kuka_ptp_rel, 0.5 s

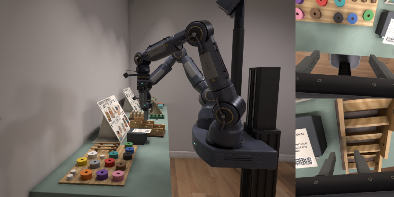R joints -1 31 -17 100 -15 46 3, 464 -310 126, 0 0 -100, -10 -100 0, 40. L joints -34 29 -5 88 -16 74 35, 443 48 291, 0 0 -100, 0 -100 0, 110. Torso joints 541. Base. Camera 325 1040 444, 9 -99 -13, -100 -9 0

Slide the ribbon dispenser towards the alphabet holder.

R: PTP_REL {A1 2.32, A2 4.68, A3 0.24, A4 0.79, A5 0.34, A6 -6.28, A7 -0.51}
L: PTP_REL {A1 -0.02, A2 -0.04, A3 0.00, A4 0.05, A5 -0.01, A6 -0.02, A7 0.02}
